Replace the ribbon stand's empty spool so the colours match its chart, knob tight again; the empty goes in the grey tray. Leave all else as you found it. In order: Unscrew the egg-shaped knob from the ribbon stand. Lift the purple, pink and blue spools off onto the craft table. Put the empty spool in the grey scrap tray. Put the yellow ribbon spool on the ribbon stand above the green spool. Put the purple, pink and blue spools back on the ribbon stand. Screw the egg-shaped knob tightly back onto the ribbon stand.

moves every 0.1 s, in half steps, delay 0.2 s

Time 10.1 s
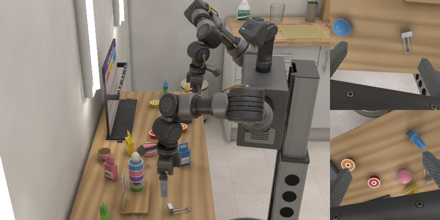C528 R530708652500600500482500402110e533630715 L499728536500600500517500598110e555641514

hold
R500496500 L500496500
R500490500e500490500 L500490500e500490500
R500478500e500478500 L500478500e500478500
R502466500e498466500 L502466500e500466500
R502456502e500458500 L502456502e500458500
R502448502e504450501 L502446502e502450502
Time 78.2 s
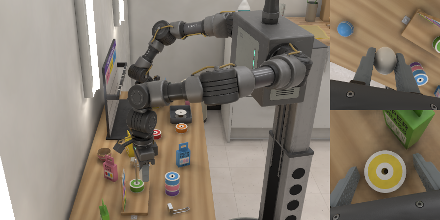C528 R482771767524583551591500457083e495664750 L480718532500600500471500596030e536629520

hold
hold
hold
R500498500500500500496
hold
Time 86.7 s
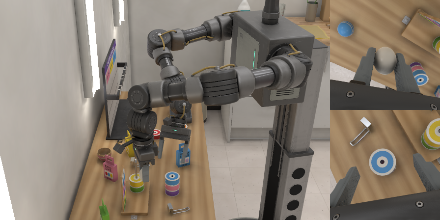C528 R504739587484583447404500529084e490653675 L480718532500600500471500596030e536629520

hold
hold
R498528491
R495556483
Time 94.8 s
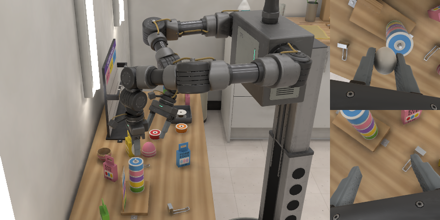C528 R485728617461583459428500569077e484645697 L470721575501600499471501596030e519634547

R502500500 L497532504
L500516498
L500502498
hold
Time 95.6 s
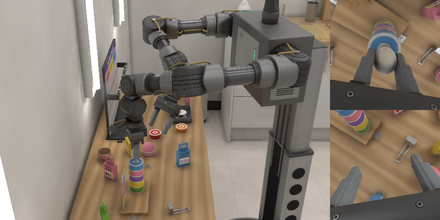C528 R488727625458583462433500574077e484644698 L469731584500600500471500596030e516639553

L500512500
L500508500500506500500
L500506500500544500500
L502504500500586500500
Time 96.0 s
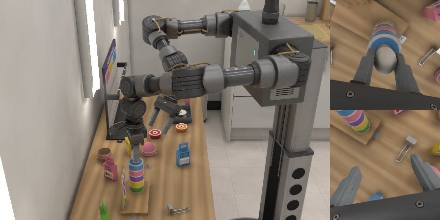C528 R488727625458583462433500574077e484644698 L469733583500600500471500596030e516641553

L502504500500610500500e498472512
L500504500500614500500
L500502500498616500500
L500500502500614500500
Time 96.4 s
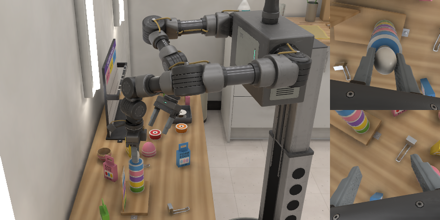C528 R488727625458583462433500574077e484644698 L469734583500600500518500598030e516638554

L500498500500614500500e499488506
L500498500500610500500e500498500
L500500500500572500500
hold
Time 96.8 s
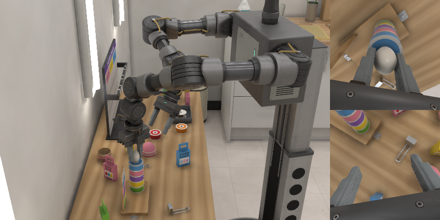C528 R488727625458583462433500574077e484644698 L469734583500600500583500556030e516634556

hold
L500498500500500500500
hold
hold
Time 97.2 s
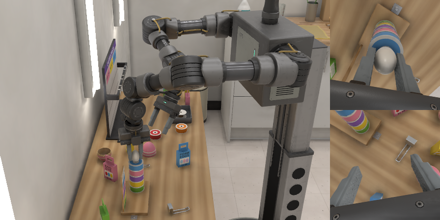C528 R488727625458583462433500574077e484644698 L469734583500600500596500527030e516634556

L500504500
L500508500
L500510500
L500508500500508500500
L500504502500546502500e500504500
L500504502500588500500e500500502
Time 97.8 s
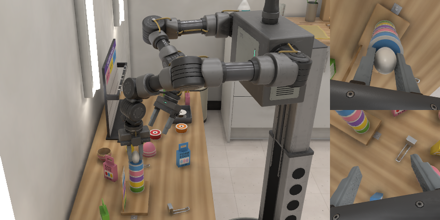C528 R488727625458583462433500574077e484644698 L469735583500600500596500527030e515635556

L500504502500614500500e500502502
L500504500500620500500e500504500
L500504500500622500500e501504496
L500504500500622500500e500500502
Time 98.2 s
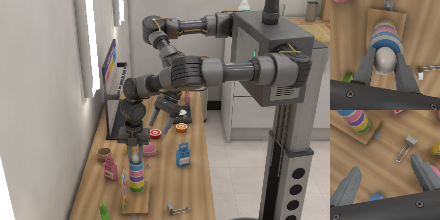C528 R488728625458583462433500574077e484644698 L469736583500600500598500479030e515635557

L500504500500620500500e500500502
L500504500500620500500e500502500
L500504500500620500500e500502500
L500504500500620500500e500502500
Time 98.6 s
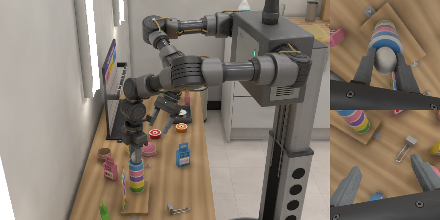C528 R488727625458583462433500574077e484644698 L469736583500600500551500414030e515635557

L500504500500620500500e500504500
L500504500500620500500e501504496
L500504500500622500500e500502500
L500504500500620500500e500502500
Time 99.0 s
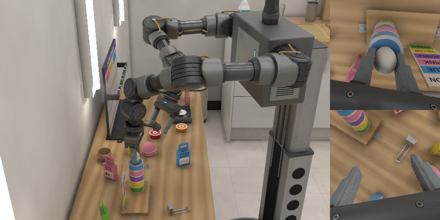C528 R488727625458583462433500574077e484645698 L469736583500600500472500404030e516635557

L500504500500620500500e500500500
L500502500500620500500e500500502
L500502500498622500500e498502500
L500502500500622500500
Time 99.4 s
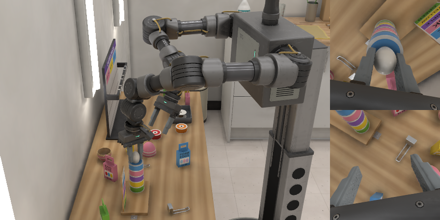C528 R488727625458583462433500574077e484645698 L469736583500600500411500455030e516635556

L500502500500620500500
L500502500500612500500
L500502500500574500500
L500502500500532500500
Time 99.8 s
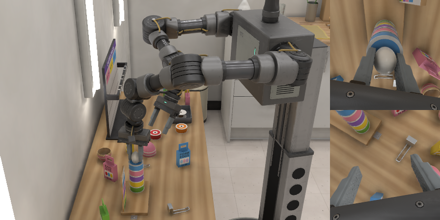C528 R488727625459583462433500574077e484644698 L469736583500600500406500535030e515633557

hold
hold
L500502500500498500517
hold
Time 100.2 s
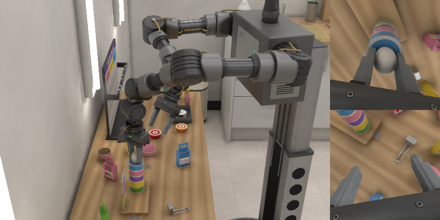C528 R488727625458583462433500574077e484644698 L469736583500600500423500564030e515631559

hold
L498500500
L500500500500492500500
L500500500500454500500
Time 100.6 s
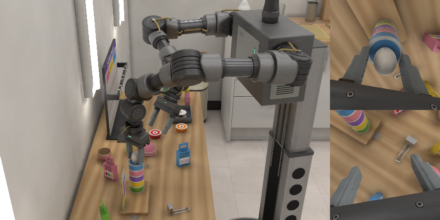C528 R488727625458583462433500574077e484644698 L469736583500600500423500564047e515631559

L500498500500412500500
L500500500500388500500
L500500500500380500500
L500500500500380500500
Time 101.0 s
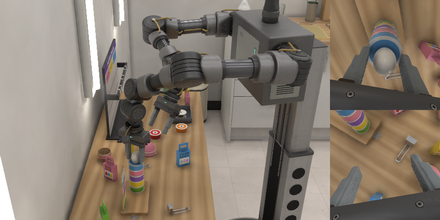C528 R488727625458583462433500574077e484644698 L469736583500600500408500539047e515633558

L500498500500382500500
L502500500500382500500
L502500498500382500500
L500500500500382500500
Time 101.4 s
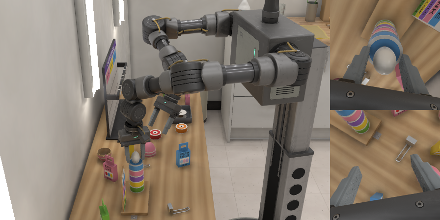C528 R488727625458583462433500574077e484644698 L469736583500600500409500459047e516639555

L500500500500380500500e501516496
L500500500500380500500e498506500
L500498500500382500500e498498500
L500498500500382500500e500500500
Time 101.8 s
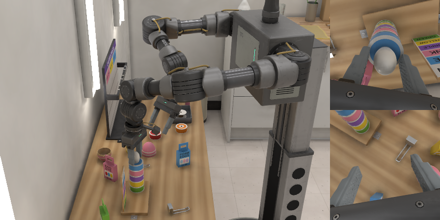C528 R488727625458583462433500574077e484644698 L469736583500600500468500405047e516644553

L502500500500380500500e498502500
L500498500500380500500e500496502
L500500500500382500500e500500502
L500500500500382500500e498500502
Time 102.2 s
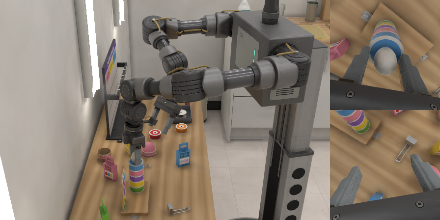C528 R488727625458583462433500574077e484644698 L469736583500600500547500412047e516644553

L500500500500382500500e500498502
L500500500500382500500
L500498500500382500500e502502500
L502500500500380500500e500496502
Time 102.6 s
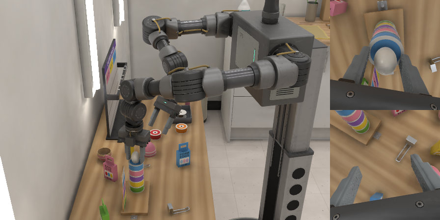C528 R488728625458583462433500574077e484645698 L469736583500600500597500474047e516644553

L502500500500382500500e498496502
L502500500500380500500e500500500
L500500500500380500500e500502500
Re500492498 L500498500500382500500e500498500
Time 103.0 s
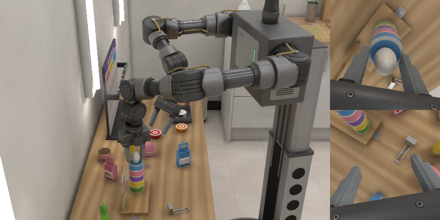C528 R488727625458583462433500574077e484644698 L469736583500600500585500553047e516644553

L500498500502382500500e498498498
L500498500502380500500e501502496
L502502500500388500500
L500500500500426500500
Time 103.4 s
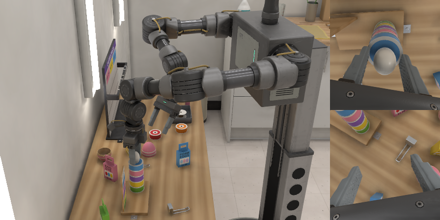C528 R488727625458583462433500574077e484643698 L468735583500600500519500598047e516643553

L500498500500468500500
L500500500
L500500500500500500472
hold
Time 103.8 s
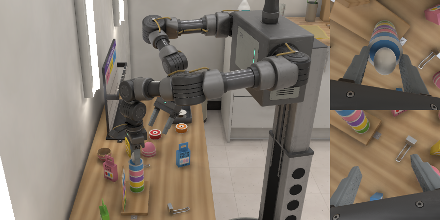C528 R488727625458583462433500574077e484644698 L469736583500600500466500594047e517646552

hold
hold
hold
hold
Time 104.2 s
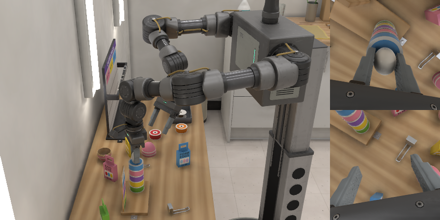C528 R488727625458583462433500574077e484644698 L469736583500600500466500594030e516646553

L500500500500546500500
L500500500500592500500e497478505
L500500500500616500500
L500500500500620500500
L500500500500618500500e496470507
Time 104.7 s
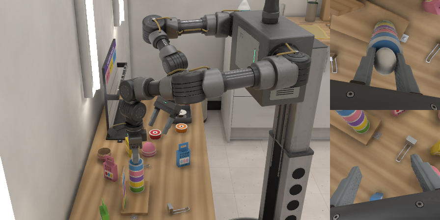C528 R488727625458583462433500574077e484644698 L469736583500600500494500600030e516644553

L500500500500620500500
L500500500500620500500
L500500500500620500500
L500500500500620500500
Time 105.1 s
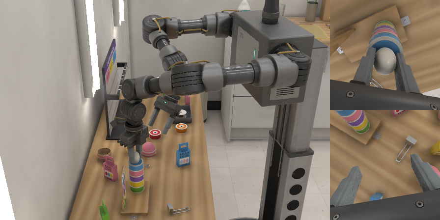C528 R488727625458583462433500574077e484644698 L469736583500600500569500572030e516638555

L500500500500620500500e500492502
L500500500500618500500e500502498
L500500500500620500500e500504500
R500500500 L500500500500620500500e500498502
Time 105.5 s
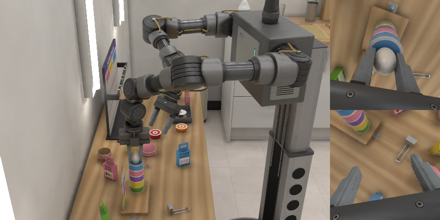C528 R488727625458583462433500574077e484644698 L469736583500600500600500499030e515635557

L500500500500620500500e500502502
L498500500500620500500e500502500
L498500500500618500500e500498502
L498500500500618500500e500496502
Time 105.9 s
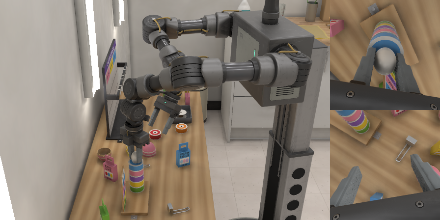C528 R488727625458583462433500574077e484644698 L469736583500600500567500426030e515635557

L498500500500620500500e500498500
L498500500500620500500e500500500
L498500500500620500500e500500498
L498500500500620500500e500500498
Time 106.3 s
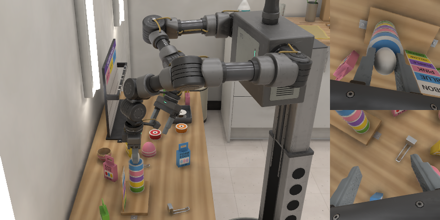C528 R488727625458583462433500574077e484644698 L469736583500600500492500400030e515635557

L498500500500620500500e500502498
L500500502500620500500e500500498
L500500502500620500500e500500502
L500500502500618500500e500498500
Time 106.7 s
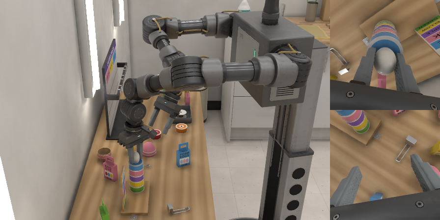C528 R488727625458583462433500574077e484644698 L469736583500600500422500438030e516635557

L500500502500620500500
L500500502500620500500e498486510
L500500502500614500517
L500500502500576500500
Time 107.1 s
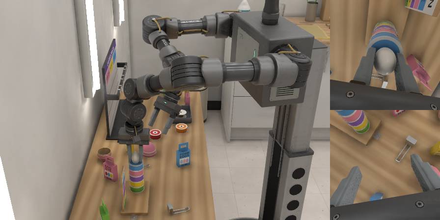C528 R488727625458583462433500574077e484644698 L469736583500600500401500515030e515634557

L500500500
hold
hold
hold
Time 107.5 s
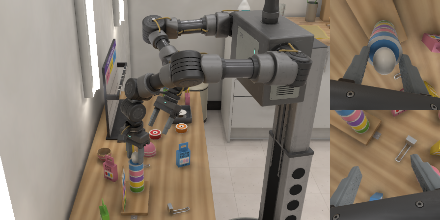C528 R488728625458583462433500574077e484644698 L469736584500600500423500564047e515632559

hold
L500500500500454500500
L500500500500410500500
L500500500500382500500
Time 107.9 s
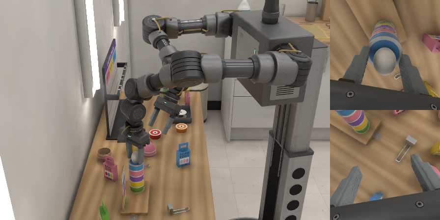C528 R488728625458583462433500574077e484644698 L469736583500600500423500564047e515632559

L500500498500380500500
L502500500500380500500
L502500500500382500500
L500500500500382500500
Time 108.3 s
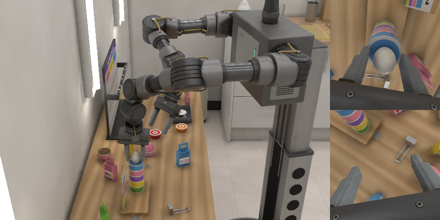C528 R488728625458583462433500574077e484644698 L469736583500600500400500499047e516637556

L500500500500380500500
L500500502500382500500
L500500500500382500500e500510498
L500500500500380500500e502498500
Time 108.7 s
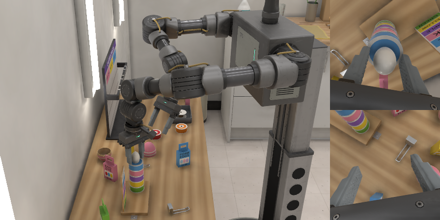C528 R488728625458583462433500574077e484644698 L469736583500600500432500426047e516642554

L502498500500382500500
L502500502500382500500e498500500
L500500500500380500500
L500500500500380500500e500498500
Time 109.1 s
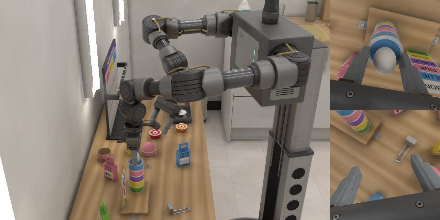C528 R488728625458583462433500574077e484644698 L469736583500600500507500400047e516644553

L500500498500380500500e500494500
L500498500500382500500e500496500
L502498500500380500500e498500500
L500500500500380500500e500500500
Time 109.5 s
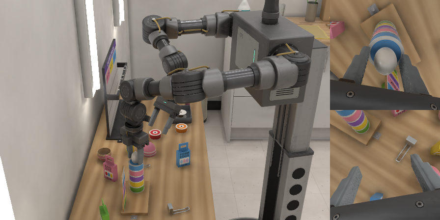C528 R488727625458583462433500574077e484644698 L469736583500600500572500430047e516644553

L500500500500380500500e500500500
L500502500500380500500e500504500
L500498500500380500500e500498500
L502500500500380500500e500498500
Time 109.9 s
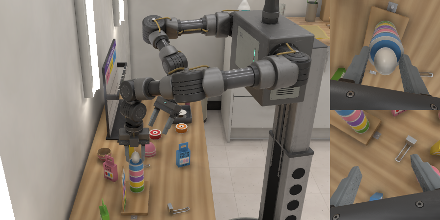C528 R488728625459583462433500574077e484644698 L469736583500600500599500515047e516644553

L500498500500382500500e500496502
L500498500500382500500e498500502
L500500500500380500500e498502502
L502502500500380500500
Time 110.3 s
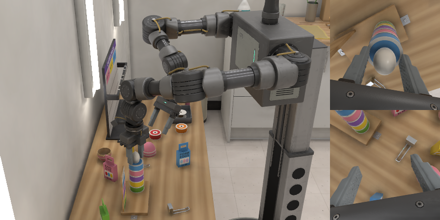C528 R488727625458583462433500574077e484644698 L469736583500600500557500582047e516644553

L500500500500388500500
L500500500502426500500
L500498500500468500500
hold
